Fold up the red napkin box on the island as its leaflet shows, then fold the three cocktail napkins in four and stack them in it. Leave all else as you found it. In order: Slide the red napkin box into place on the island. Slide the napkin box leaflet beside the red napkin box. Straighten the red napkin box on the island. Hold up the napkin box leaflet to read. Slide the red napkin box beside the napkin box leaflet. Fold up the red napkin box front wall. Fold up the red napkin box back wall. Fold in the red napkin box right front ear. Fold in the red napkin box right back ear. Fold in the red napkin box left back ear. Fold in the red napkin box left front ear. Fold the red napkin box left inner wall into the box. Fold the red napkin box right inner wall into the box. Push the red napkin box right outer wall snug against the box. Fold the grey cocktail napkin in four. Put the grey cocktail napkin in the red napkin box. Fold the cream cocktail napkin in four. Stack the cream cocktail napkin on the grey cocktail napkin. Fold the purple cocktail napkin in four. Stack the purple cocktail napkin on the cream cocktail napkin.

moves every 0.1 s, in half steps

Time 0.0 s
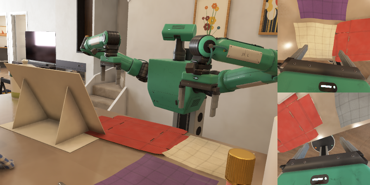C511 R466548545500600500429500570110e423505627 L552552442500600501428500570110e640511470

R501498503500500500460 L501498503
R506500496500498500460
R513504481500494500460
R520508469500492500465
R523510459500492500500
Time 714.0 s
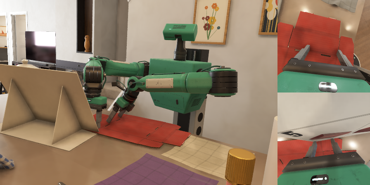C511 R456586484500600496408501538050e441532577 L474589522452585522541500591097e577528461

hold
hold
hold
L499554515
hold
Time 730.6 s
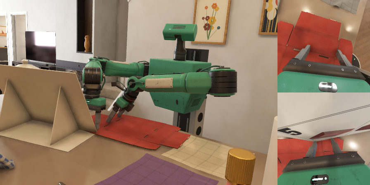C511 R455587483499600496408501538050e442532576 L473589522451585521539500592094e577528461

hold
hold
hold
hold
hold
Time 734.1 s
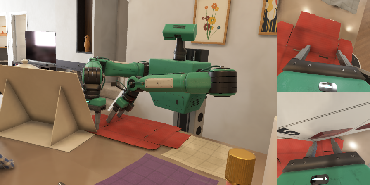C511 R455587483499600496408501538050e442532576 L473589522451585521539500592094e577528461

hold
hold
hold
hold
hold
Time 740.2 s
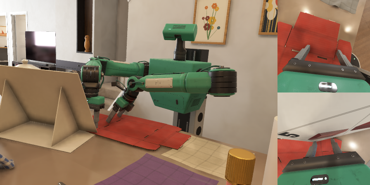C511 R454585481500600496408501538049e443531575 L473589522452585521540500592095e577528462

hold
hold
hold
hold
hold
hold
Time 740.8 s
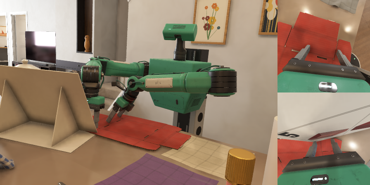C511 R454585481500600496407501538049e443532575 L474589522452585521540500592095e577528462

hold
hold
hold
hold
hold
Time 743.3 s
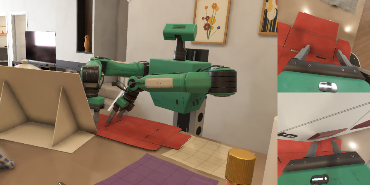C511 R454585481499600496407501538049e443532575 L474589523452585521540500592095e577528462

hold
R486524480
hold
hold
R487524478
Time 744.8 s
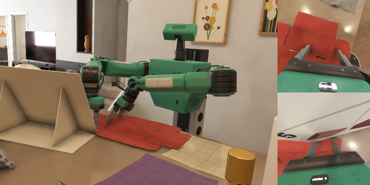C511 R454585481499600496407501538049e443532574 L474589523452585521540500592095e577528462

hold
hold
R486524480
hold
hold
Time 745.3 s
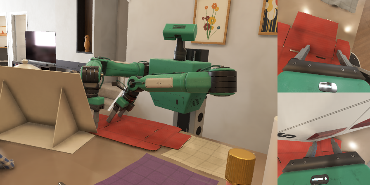C511 R454585481500600495407501538049e443532574 L474589523452585521540500592095e577528462

hold
R486526480
hold
hold
hold
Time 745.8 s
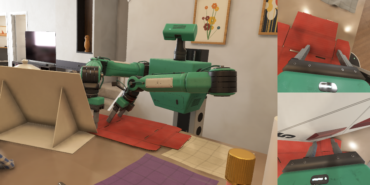C511 R454585481500600495407501538049e443532574 L474589523452585521540500592096e577528462

hold
hold
hold
R487524478
hold
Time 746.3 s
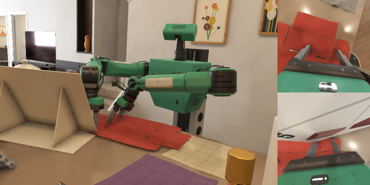C511 R453586481500600496407501538049e443532574 L474589523452585521540500592095e577528462

hold
hold
hold
hold
hold
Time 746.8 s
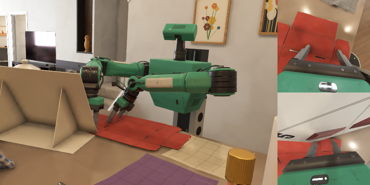C511 R453586481499600496407501538049e444532574 L474589523452585521540500592095e577528462

hold
hold
hold
hold
hold
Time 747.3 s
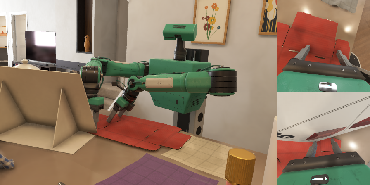C511 R453586480499600496408501538049e444532574 L474589523452585521540500592095e577528462

hold
R488526479
hold
hold
hold
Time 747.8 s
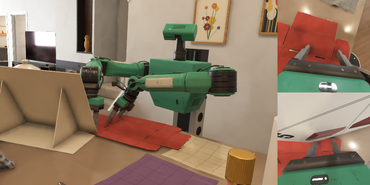C511 R453586480499600496408501538049e444532574 L474589523452585521540500592095e577528462

hold
hold
hold
hold
hold
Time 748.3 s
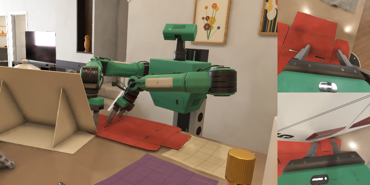C511 R453586480499600496408501538049e444532574 L474589523452585521540500592095e577528462

hold
hold
hold
R487524478
hold
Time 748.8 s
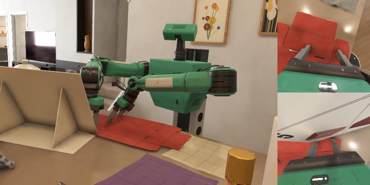C511 R453586480499600496407501538049e444532574 L474589523452585521540500592095e577528462

hold
hold
hold
hold
hold
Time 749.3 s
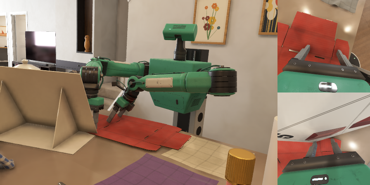C511 R453586480499600496408501538049e444532574 L474589523452585521540500592095e577528462

hold
hold
hold
hold
R487526478
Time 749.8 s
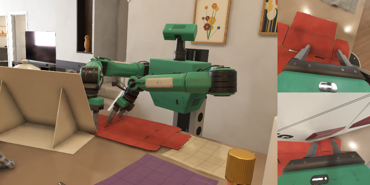C511 R453586480499600496408501538049e444532574 L474589523452585521540500592095e577528462

hold
hold
hold
hold
hold
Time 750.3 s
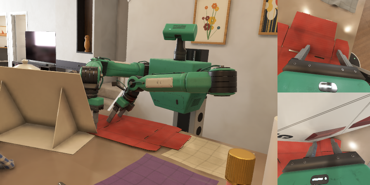C511 R453586480499600496407501538049e444532574 L474589523452585521540500592095e577528462

hold
hold
hold
hold
hold
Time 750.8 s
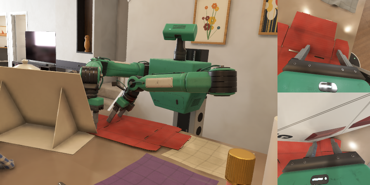C511 R453586480499600496407501538049e444532574 L474589523452585521540500592095e577528462

hold
hold
hold
hold
hold
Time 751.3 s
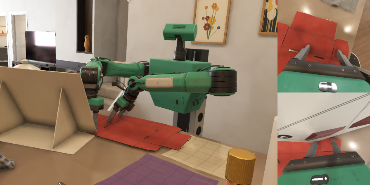C511 R453586480499600496408501538049e444532574 L474589523452585521540500592095e577528462

hold
hold
hold
R487524478
hold
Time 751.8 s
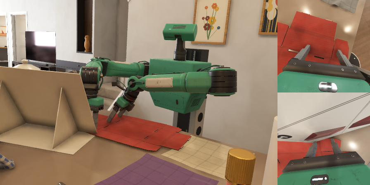C511 R453586480499600496407501538049e444532574 L474589523452585521540500592095e577528462

hold
R488526479
hold
hold
hold
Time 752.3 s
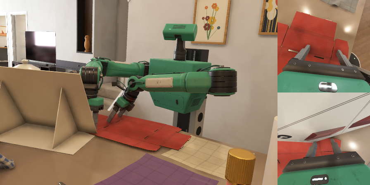C511 R453586480499600496408501538049e444532573 L474589523452585521540500592095e577528462

hold
hold
hold
hold
hold
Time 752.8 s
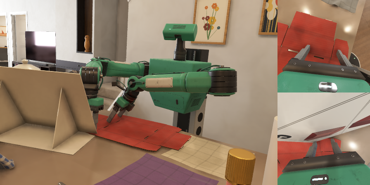C511 R453586480499600496408501538049e444532573 L474589523452585521540500592095e577528462

hold
hold
hold
R488524479
hold
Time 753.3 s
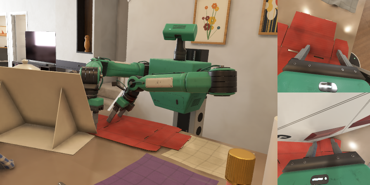C511 R453586480499600496408501538049e444532573 L474589523452585521540500592095e577528462

hold
hold
hold
R488524479
hold
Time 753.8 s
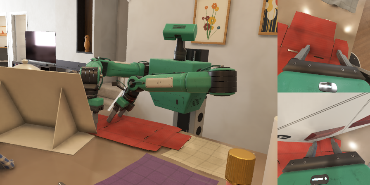C511 R453586479499600496408501538049e444532573 L474589523452585521540500592095e577528462

hold
hold
hold
hold
hold
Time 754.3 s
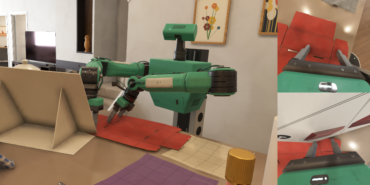C511 R453586479499600496408501538049e444532573 L474589523452585521540500592095e577528462

R488526479
hold
hold
hold
hold
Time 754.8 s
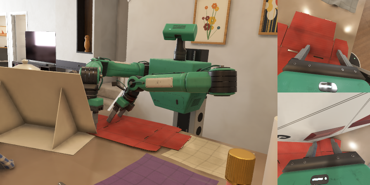C511 R453586479499600496408501538049e445533573 L474589523452585521540500592095e577528462

hold
hold
hold
hold
hold
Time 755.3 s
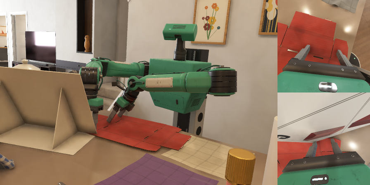C511 R453586479499600496408501538049e445533573 L474589522452585521540500592095e577528462

hold
hold
R488524479
hold
hold
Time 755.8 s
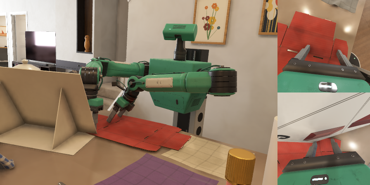C511 R453586479499600496408501538049e445533573 L474589523452585521540500592095e577528462

hold
R488526479
hold
hold
hold
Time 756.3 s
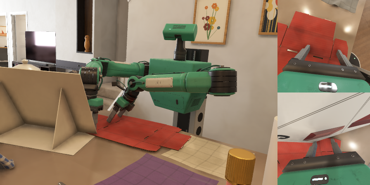C511 R453586479499600496408501538049e445533573 L474589522452585521540500592095e577528462

hold
hold
hold
hold
hold
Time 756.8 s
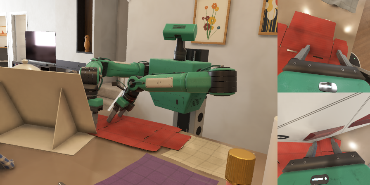C511 R453587479499600496408501538049e445533573 L474589523452585521540500592095e577528462

hold
hold
hold
R488524479
hold
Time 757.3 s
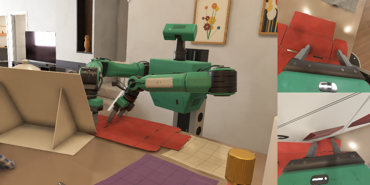C511 R453587479499600496408501538049e445533573 L474589523452585521540500592095e577528462

hold
hold
R488526479
hold
hold
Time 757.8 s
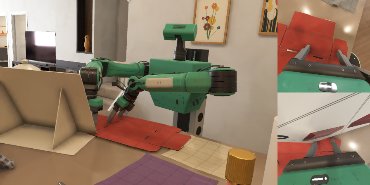C511 R453587479499600496408501538049e445533573 L474589523452585521540500592095e577528462

hold
hold
hold
hold
hold
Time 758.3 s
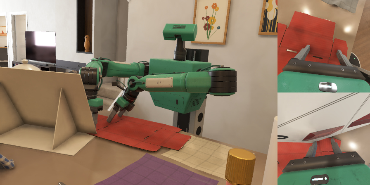C511 R453587479499600496408501538049e445533573 L474589523452585521540500592095e577528462

hold
hold
hold
hold
hold
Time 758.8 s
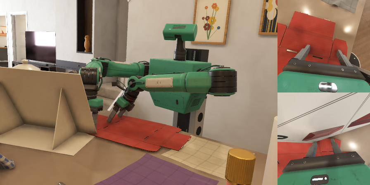C511 R453587479499600495408501538049e445533573 L474589523452585521540500592095e577528462

hold
hold
hold
hold
hold
hold
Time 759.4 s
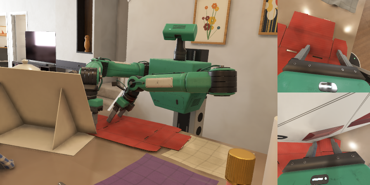C511 R452587479499600495408501538049e445533573 L474589523452585521540500592095e577528462

hold
hold
hold
hold
hold
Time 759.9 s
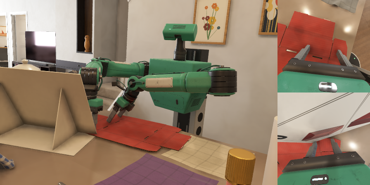C511 R452587479499600495408501538049e445533573 L474589523452585521540500592095e577528462

hold
hold
hold
hold
hold
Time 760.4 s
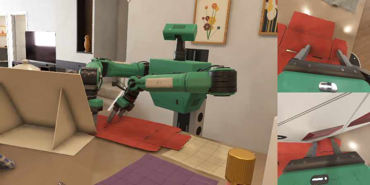C511 R452587479499600495408501538049e445533573 L474589522452585521540500592095e577528462

hold
R490522481
hold
hold
hold
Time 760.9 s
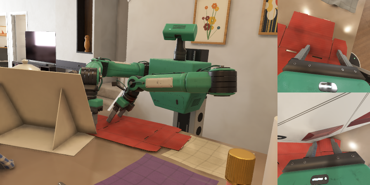C511 R452587479499600495408501538049e445533573 L474589522452585521540500592095e577528462

hold
hold
hold
hold
hold
